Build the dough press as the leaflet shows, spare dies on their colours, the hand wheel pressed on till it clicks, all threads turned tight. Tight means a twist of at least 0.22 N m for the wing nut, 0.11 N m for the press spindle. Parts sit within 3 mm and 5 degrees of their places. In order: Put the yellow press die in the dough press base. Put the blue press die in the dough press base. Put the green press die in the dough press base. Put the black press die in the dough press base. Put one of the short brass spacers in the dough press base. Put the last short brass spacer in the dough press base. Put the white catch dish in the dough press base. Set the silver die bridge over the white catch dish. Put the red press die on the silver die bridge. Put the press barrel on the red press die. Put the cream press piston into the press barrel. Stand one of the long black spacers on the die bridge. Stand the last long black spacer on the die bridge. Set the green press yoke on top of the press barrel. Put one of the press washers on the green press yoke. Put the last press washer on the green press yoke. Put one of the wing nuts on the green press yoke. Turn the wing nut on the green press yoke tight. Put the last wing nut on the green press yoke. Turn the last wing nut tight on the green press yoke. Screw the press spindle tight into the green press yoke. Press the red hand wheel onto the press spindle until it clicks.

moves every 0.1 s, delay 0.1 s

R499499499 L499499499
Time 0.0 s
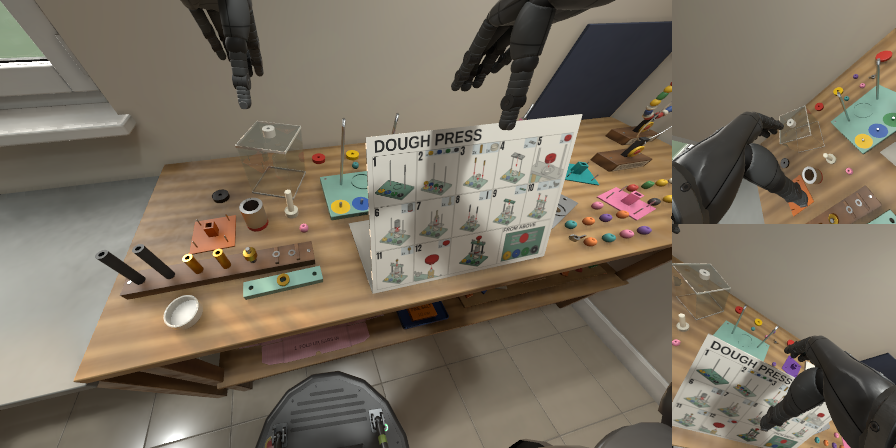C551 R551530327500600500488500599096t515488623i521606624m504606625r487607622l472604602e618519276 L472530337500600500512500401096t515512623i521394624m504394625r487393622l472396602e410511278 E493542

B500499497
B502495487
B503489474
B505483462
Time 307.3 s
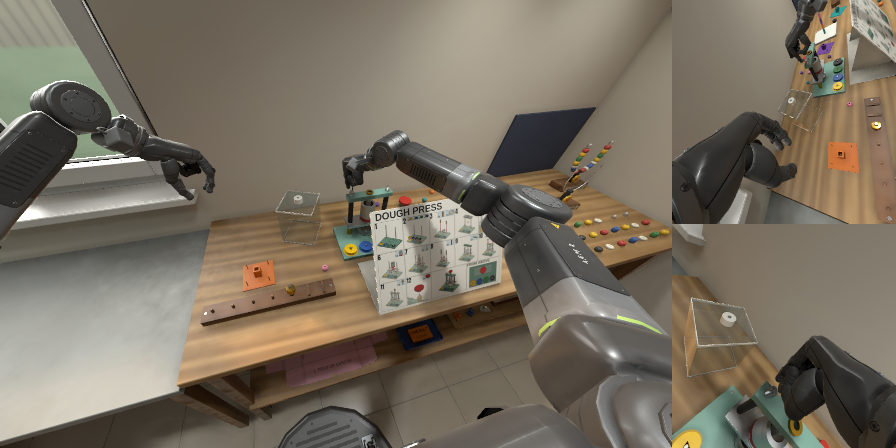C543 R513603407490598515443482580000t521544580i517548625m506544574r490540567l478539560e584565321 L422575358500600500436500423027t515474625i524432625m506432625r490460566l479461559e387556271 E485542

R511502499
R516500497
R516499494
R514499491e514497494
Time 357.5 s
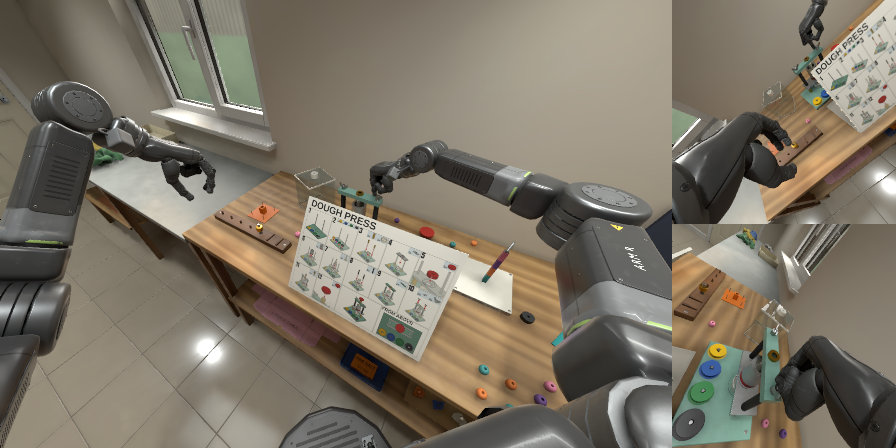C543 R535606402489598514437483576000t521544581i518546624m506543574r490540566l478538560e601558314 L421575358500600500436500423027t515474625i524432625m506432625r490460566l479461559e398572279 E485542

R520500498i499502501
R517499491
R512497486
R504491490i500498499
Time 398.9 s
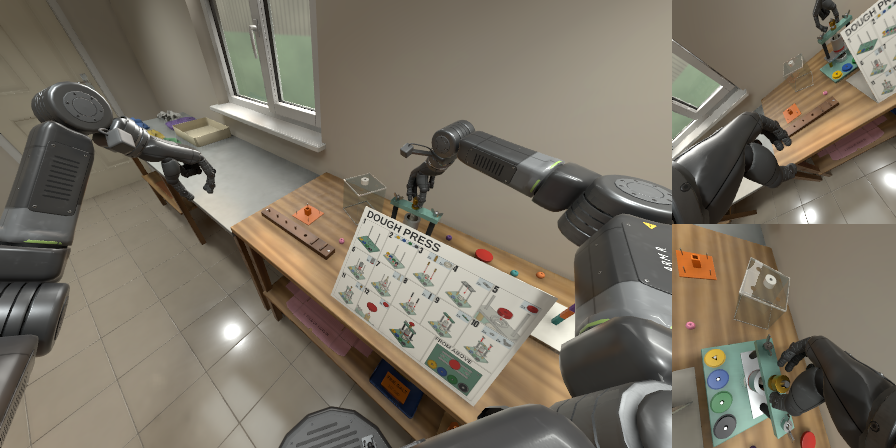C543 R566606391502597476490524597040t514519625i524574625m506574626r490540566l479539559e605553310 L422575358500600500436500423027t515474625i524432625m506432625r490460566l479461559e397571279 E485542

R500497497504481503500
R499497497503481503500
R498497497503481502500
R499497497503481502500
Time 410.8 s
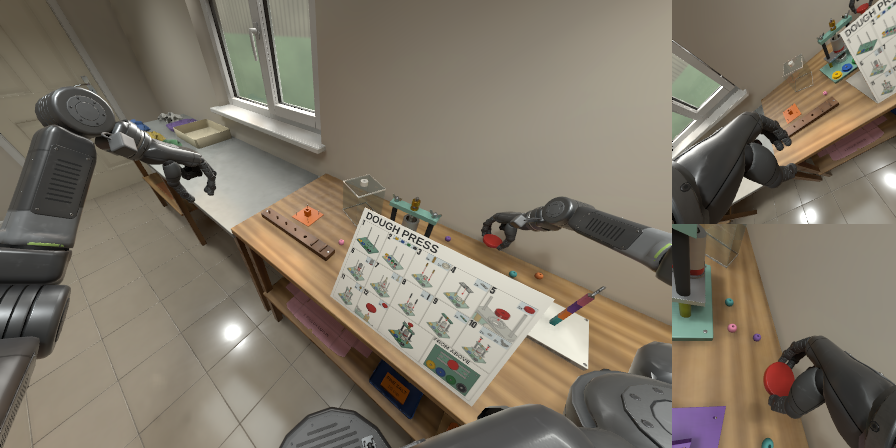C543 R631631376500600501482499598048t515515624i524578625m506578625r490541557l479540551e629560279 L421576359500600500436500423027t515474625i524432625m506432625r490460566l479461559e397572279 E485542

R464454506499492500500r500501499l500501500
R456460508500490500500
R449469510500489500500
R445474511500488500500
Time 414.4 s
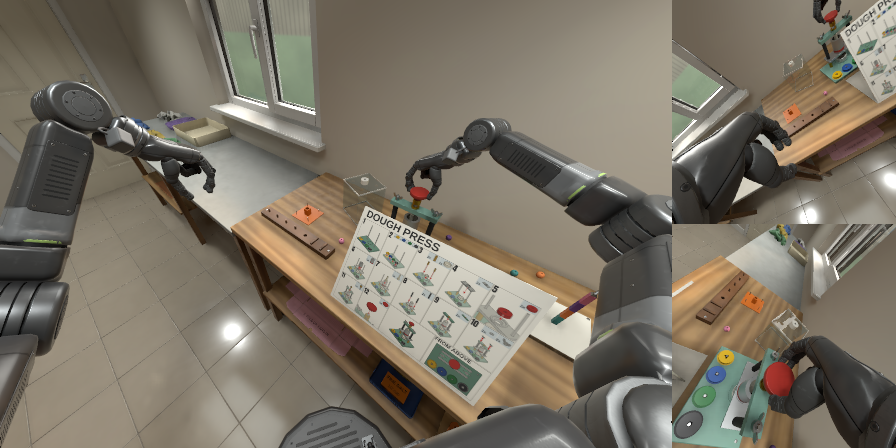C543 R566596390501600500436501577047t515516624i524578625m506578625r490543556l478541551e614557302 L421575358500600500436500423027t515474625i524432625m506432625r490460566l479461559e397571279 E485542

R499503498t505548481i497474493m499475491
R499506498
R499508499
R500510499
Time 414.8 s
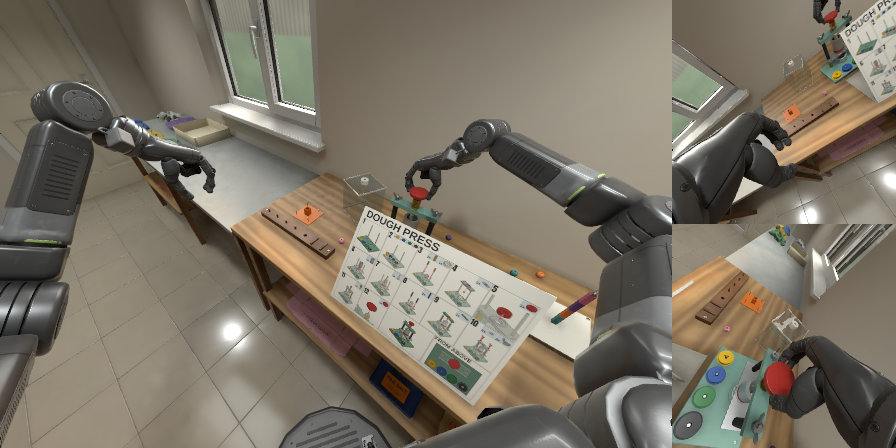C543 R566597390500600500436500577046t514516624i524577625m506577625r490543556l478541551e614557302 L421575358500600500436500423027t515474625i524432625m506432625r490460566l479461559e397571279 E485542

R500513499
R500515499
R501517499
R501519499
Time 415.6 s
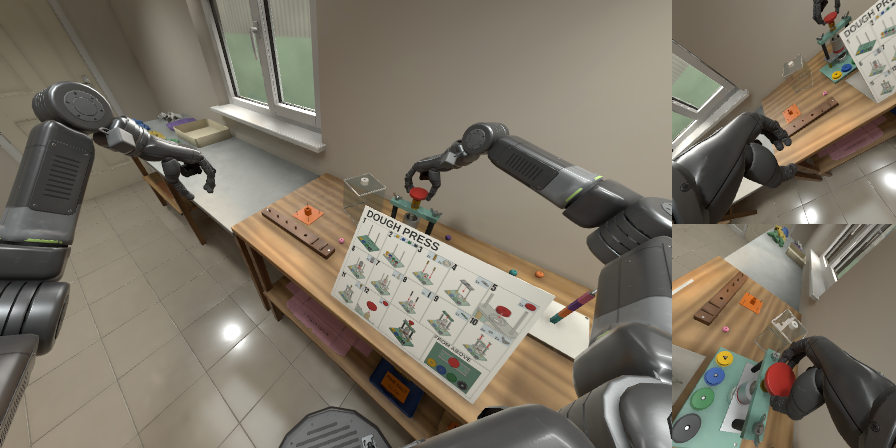C542 R566597391500600502437498577046t512515624i524576625m505577624r490543556l478541551e614558304 L421575359500600501436501423027t515474625i524432625m506432625r490460566l479461559e398571281 E485542

R501500502
hold
Ri498477494m500478493
R500502500500500500500
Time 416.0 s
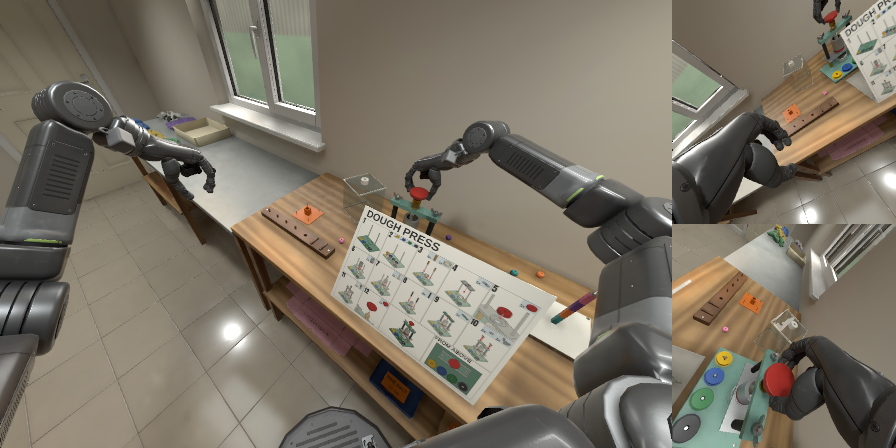C543 R565597390500600501436499577046t514514624i524575625m506575624r490543556l478541551e614558302 L421575359500600500436500423027t515474625i524432625m506432625r490460566l479461559e397571280 E485542

hold
R500501500
R500499500
R500496500
hold
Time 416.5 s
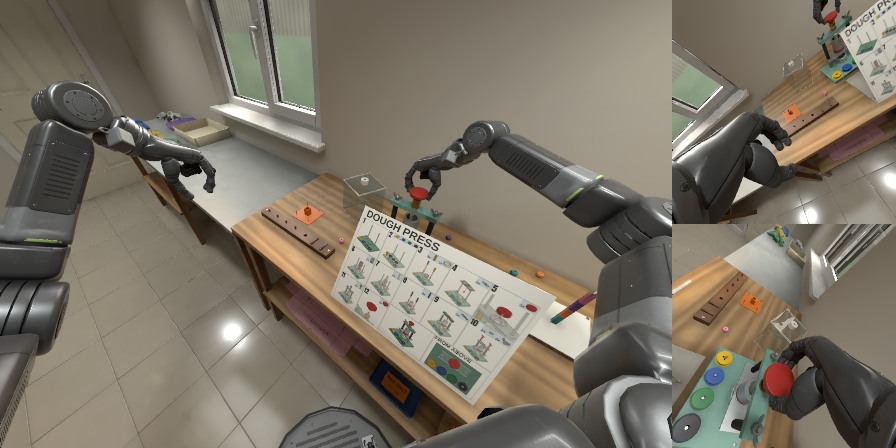C543 R565597391500600501436499577046t514514624i525576625m506576625r490543556l478541551e614558303 L421575359500600500436500423027t515474625i524432625m506432625r490460566l479461559e397571280 E485542

hold
hold
R500495500
R500494500
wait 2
R499496500t502527495i498488498m499488497
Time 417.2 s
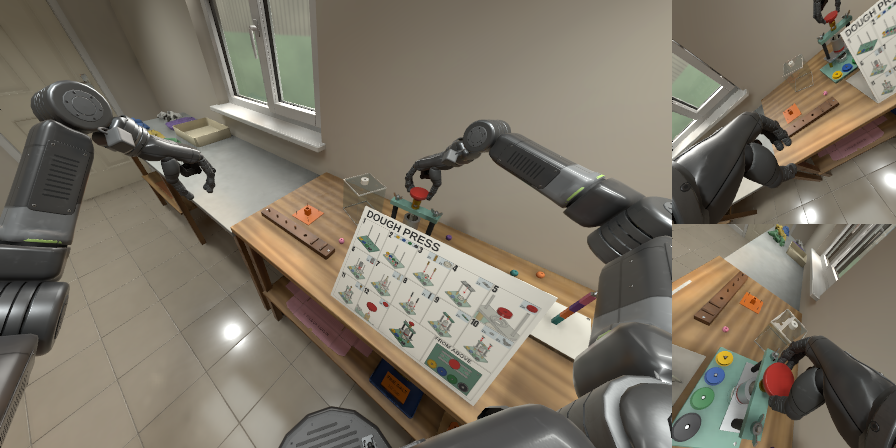C543 R566597390500600501436499577046t514514624i525576625m507576625r490543556l478541551e614557302 L421575358500600500436500423027t515474625i524432625m506432625r490460566l479461559e397571279 E485542

R499497500t499500500i500499500m500499500
Rt500499500i500501500m500501500
Rt500499500i500502500m500502500
R500498499i500502500m500502500
Rt500499500i500503500m500503500
Rt500494499i500508500m500508500r500500503l500499501
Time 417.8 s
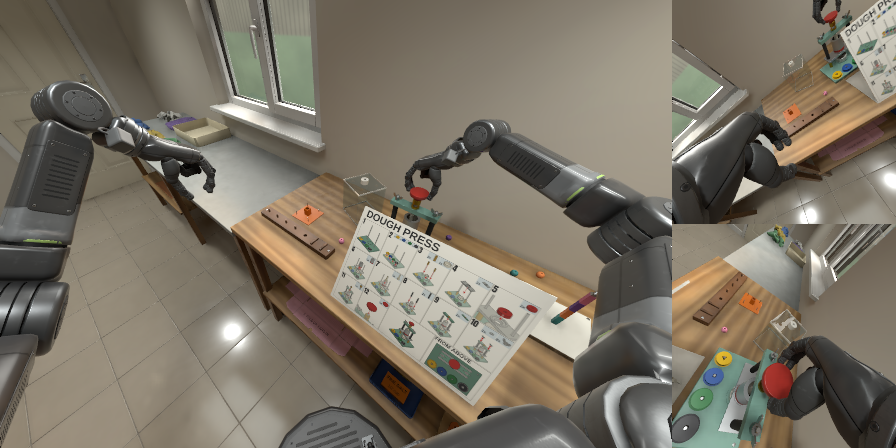C543 R566596390500600501436499577052t514511624i525578625m506578625r490543556l478541551e614557302 L421575358500600500436500423027t515474625i524432625m506432625r490460566l479461559e397571279 E485542

Rt501491499i499511500m500511500r500499504l501498505
Rt501495500i499507500m500507500r500498507l500499504
R499497499t501499501l500499503
R499489498t500502501r500501503l500500502
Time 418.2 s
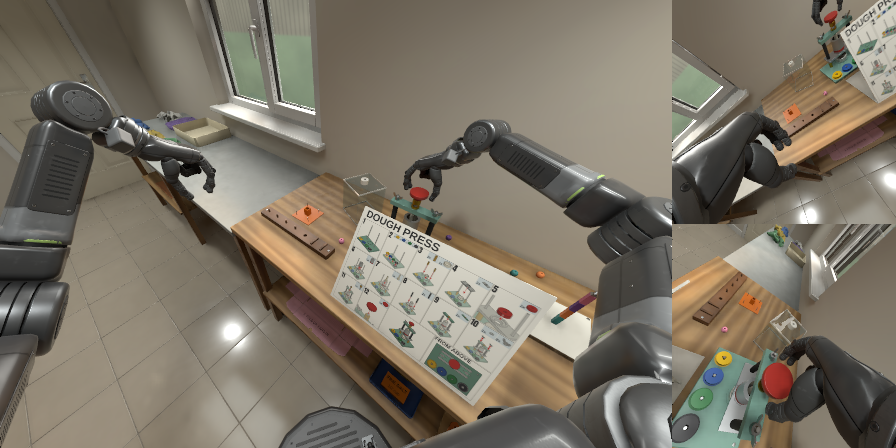C543 R566596390500600501436499577069t515504624i524588625m507588625r490541560l478540555e614557302 L421575358500600500436500423027t515474625i524432625m506432625r490460566l479461559e397571279 E485542

R502480496r500500502
R512477487r500500502l501500502
R524479476
R534481468i499500500r500500501l500500502
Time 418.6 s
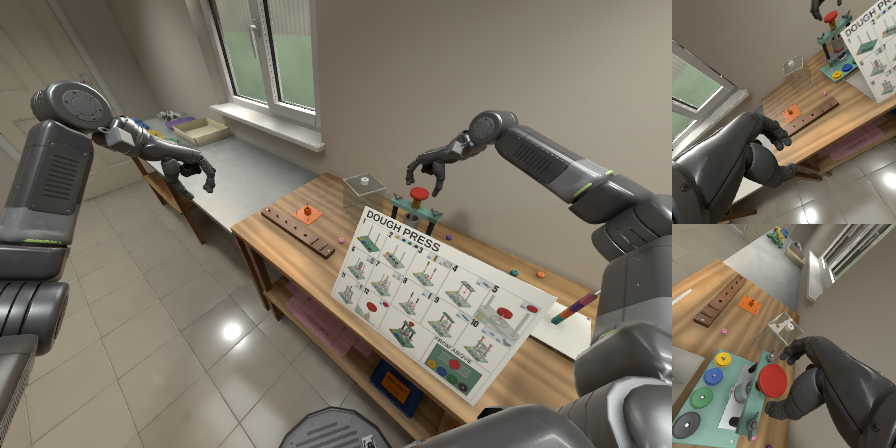C543 R567591389500600501436499577068t515505625i524588625m507588625r490541564l478540557e615556301 L421575358500600500436500423027t515474625i524432625m506432625r490460566l479461559e397571279 E485542

R536482465r500499501l500500502
R535484466
R532485469
R525488475
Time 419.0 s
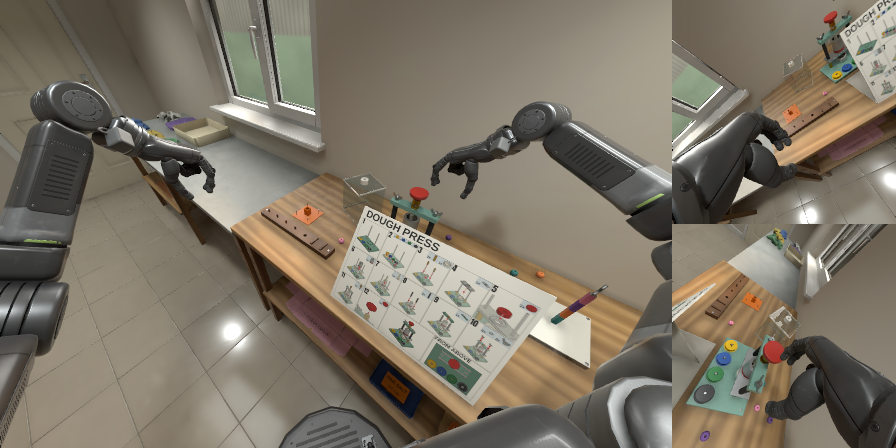C543 R581584376500600502437498577068t515506625i523588625m507588625r490540566l478539560e625554288 L421575358500600500436500423027t515474625i524432625m506432625r490460566l479461559e397571279 E485542

R517491482
R508494490
R502497496
hold
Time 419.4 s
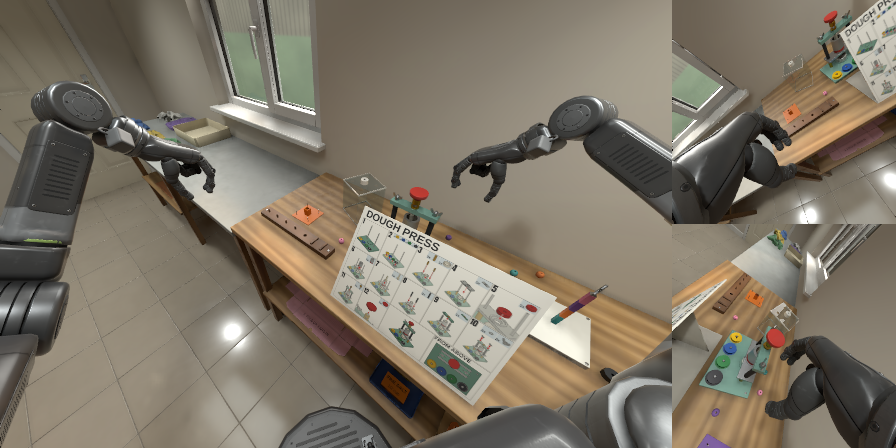C543 R589581369500600502437499577068t515506625i523588625m507588625r490540566l478539560e629554280 L421575358500600500436500423027t515474625i524432625m506432625r490460566l479461559e397571279 E485542

hold
hold
R500498498
hold
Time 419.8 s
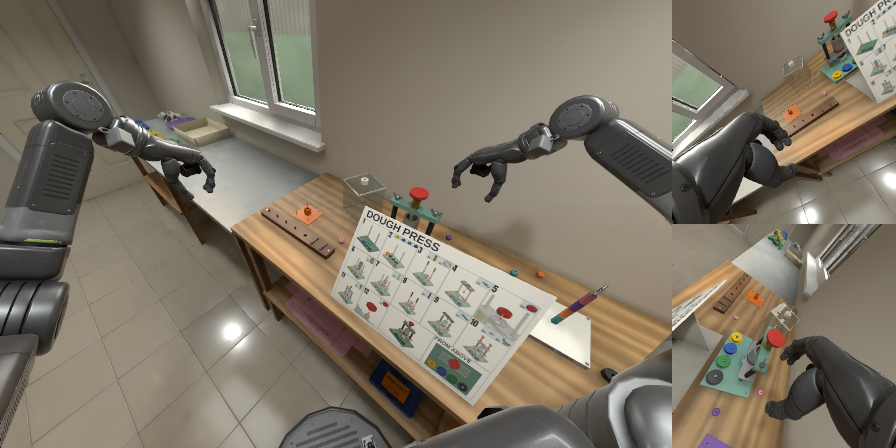C543 R589581369500600501436499577068t515506625i523588625m507588625r490540566l478539560e629554280 L421575358500600500436500423027t515474625i524432625m506432625r490460566l479461559e397571279 E485542

R500498498
hold
hold
hold
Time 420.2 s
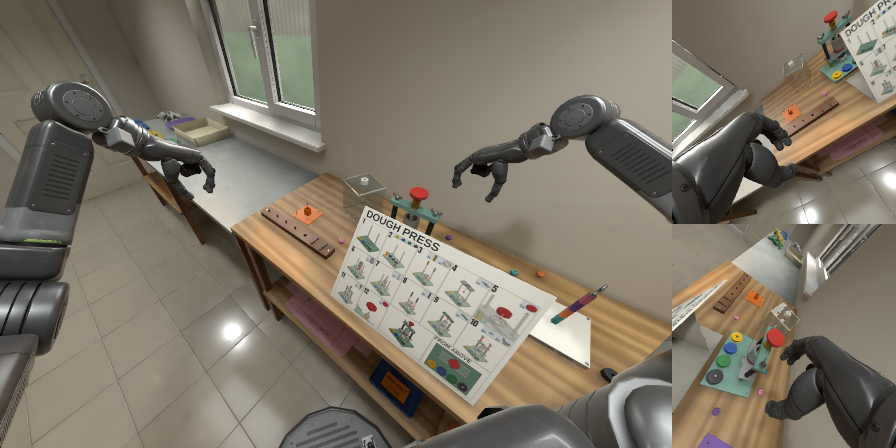C543 R590581369500600501436499577068t515506625i523588625m507588625r490540566l478539560e629554280 L421575358500600500436500423027t515474625i524432625m506432625r490460566l479461559e397571279 E485542

hold
hold
hold
hold
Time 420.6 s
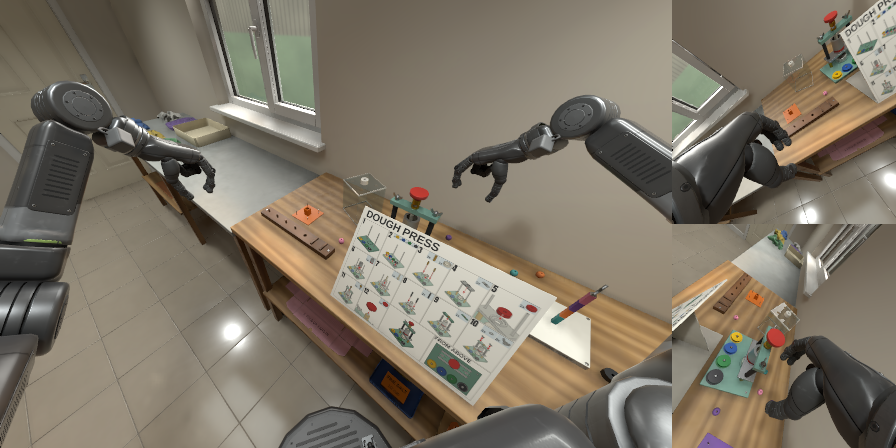C543 R590581369500600501436499577068t515506625i523588625m507588625r490540566l478539560e629554280 L421575358500600500436500423027t515474625i524432625m506432625r490460566l479461559e397571279 E485542

done
